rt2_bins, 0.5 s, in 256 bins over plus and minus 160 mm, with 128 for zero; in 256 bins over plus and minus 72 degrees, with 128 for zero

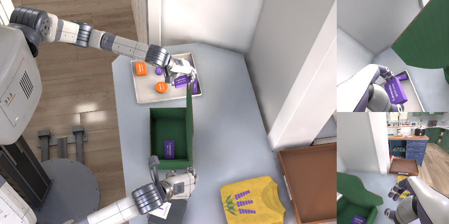R 636 -17 1140, -19 59 -79, 95 31 -1, 26, tips 15 26 124, 23 67 125, 6 67 125, -10 40 67, -22 39 60. L 520 451 941, 0 0 -100, -83 -55 0, 57, tips 15 -11 124, 23 -83 125, 6 -83 125, -10 -41 57, -21 -41 52. Base. Camera 717 -521 2443, -12 47 -87, 96 28 2

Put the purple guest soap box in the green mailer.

0 128 128 128 128 128 128 188 128 128 128 128 128 128 128 128 128 128 128 128 128 128 128 109 81 149 128 128 120 141 128 128 128 128 128 128 128 128 128 127 127 128 128 127 127 128 128 128
